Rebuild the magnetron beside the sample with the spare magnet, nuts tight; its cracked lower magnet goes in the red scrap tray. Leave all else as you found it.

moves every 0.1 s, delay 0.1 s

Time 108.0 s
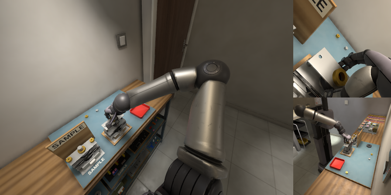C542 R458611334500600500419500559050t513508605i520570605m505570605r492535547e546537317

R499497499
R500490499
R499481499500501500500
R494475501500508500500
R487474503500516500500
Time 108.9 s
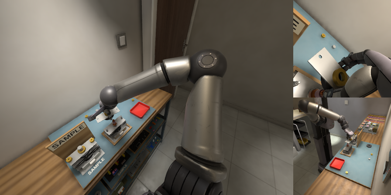C542 R452601337500600500439501579050t513508605i520570605m505570605r492535547e538529314

R476499508501531501500
R476503508500531500500
R476507507500530500500
R476510508500529500500
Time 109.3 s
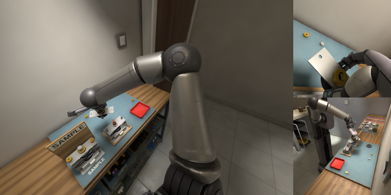C542 R443602340500600500477500597050t513508605i520570605m505570605r492535547e517525310

R476513507501529500500
R477515508501529500500
R477517507501529500500
R478519507500528500500
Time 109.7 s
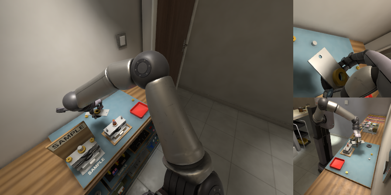C542 R436607343500600500507500600050t513508605i520570605m505570605r492535547e504528309

R479523506500527501500
R481527505500525501500
R483534505501522500500
R485539504501519500500
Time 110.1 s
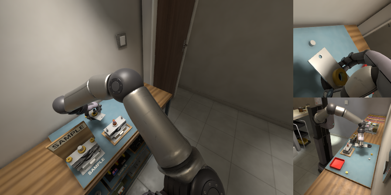C542 R428617346500600500542500591049t513508605i520570605m505570605r492535547e485542308

R487542504501516500500
R489540503500514501500
R492532502500511500500
R495522501500507500500t501516498i499491499m500492498r500501500
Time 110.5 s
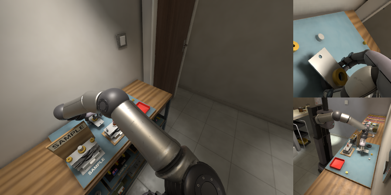C542 R424632347500600500558500582049t513508605i520570605m505570605r492535547e476556307

R498512500t500505500i500497500m500497500r500501500
Rt500499500i500501500m500501500r500499500
R500501499t500498500i500502500m500502500r500499500
Rt500497500i500504500m500504500
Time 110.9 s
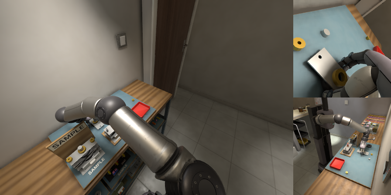C542 R423635348500600500560500580053t513506605i520571605m505571605r492536547e475560306

Rt500497500i500505500m500505500
Rt500495500i500506500m500506500r500499504
Rt499497500m500505500r500500505
R501498499t499496500i500503500m500506500r500500506
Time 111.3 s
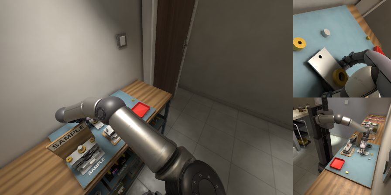C542 R423635348500600500560500580063t513502605i520577605m505576605r492534550e475560306

R501491499i500502500m500506500r500499505
R501483499501499500500m500504500r500499504
R505469497501494500500m500501500
R509458495500488500500m500499500
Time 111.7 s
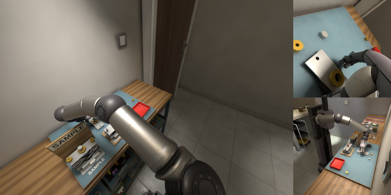C542 R423632348500600500559500581069t512499605i520579605m506581605r492534555e475559306

R515451493500481500500
R519450492500476500500
R523457491500469500500m500499500
R527465489500463500500e555453504
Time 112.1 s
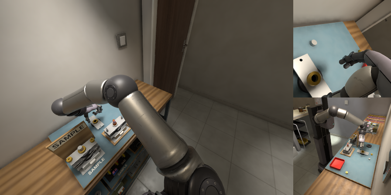C542 R428616346500600501539499592069t512499605i520579605m506580605r492534555e485543308

R531473488499459500500e561460505
R532477486499457500500e566469506
R533480485499456499500
R532482485500456499500
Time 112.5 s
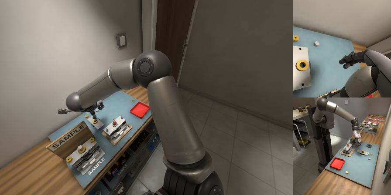C542 R438606342499600500491500600068t512499605i520579605m506580605r492534555e505528310

R532485486500455500500
R532489486500455500500
R532498486500456500500
R530507487500458500500
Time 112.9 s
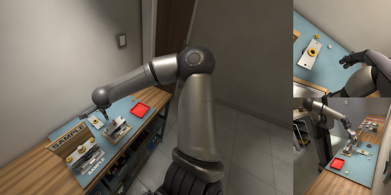C542 R450601338500600500441500580068t512499605i520579605m506580605r492534555e530527313

R524515489500465500500
R516518492500475499500
R508513495501486499500
R503507497
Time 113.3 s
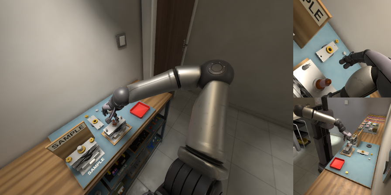C542 R457606334499600500414499552068t512499605i520579605m506580605r492534555e548536316

hold
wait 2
Ri499501500
Rt500498500i499503500m500502500r500499504
Rt500494500i498507500m499505500r499501521
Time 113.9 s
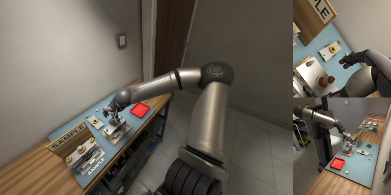C542 R458607334500600501413500549068t512499605i520579605m506580605r492534555e549537317

Rt500492499i498508499m498508500r498523543
Rt500493499i498506499m498508500r498546543
Ri499503499r499555526
Rr500535507
